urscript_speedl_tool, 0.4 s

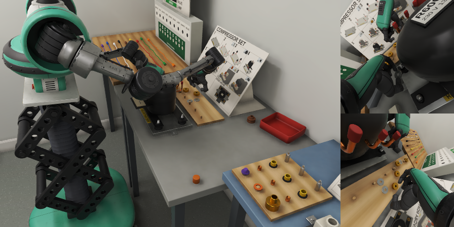R 124 620 1151, 15 98 13, -65 0 76, 22, tips 16 20 107, 17 71 108, 6 44 74, -10 40 66, -21 39 60. L -65 626 1166, 1 100 0, -96 1 -27, 11, tips 17 -29 106, 18 -65 107, 7 -45 64, -10 -42 57, -22 -41 52. Base. Camera 1485, 0 55 84, 100 1 0

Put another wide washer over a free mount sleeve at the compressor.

speedl(in_tool([0.002, 0.004, 0.005, -0.01, -0.01, -0.04]), a=5) # right
rq_move(201) # right
set_thumb([0.001, 0.003, 0.000]) # right
set_index([0.000, -0.002, -0.003]) # right
set_middle([0.000, 0.000, 0.000]) # right
set_ring([0.000, 0.000, 0.000]) # right
set_little([0.000, 0.000, 0.000]) # right
speedl(in_tool([0.011, 0.122, -0.001, 0.01, 0.00, -0.54]), a=5) # left
rq_move(255) # left
set_thumb([0.000, 0.000, 0.000]) # left
set_index([0.000, 0.000, 0.000]) # left
set_middle([0.000, 0.000, 0.000]) # left
set_ring([0.000, 0.000, 0.000]) # left
set_little([0.000, 0.000, 0.000]) # left
set_base([0.000, 0.000, 0.000])
